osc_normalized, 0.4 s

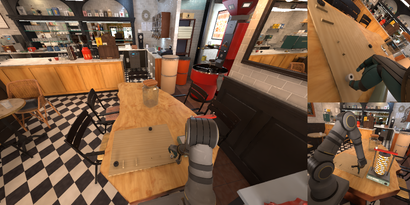R 412 -74 53, 0 0 -100, 92 40 0, 18, tips 13 18 104, 13 61 105, 5 36 62. Base. Camera 26 141 788, 81 -17 -56, -20 -98 0

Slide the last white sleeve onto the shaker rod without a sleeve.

[0.004, 0.000, -0.137, 0.000, 0.000, 0.000, 0.54, 0.000, 0.000, 0.000, 0.000, 0.000, 0.000, 0.000, 0.000, 0.000, 0.000, 0.000, 0.000]
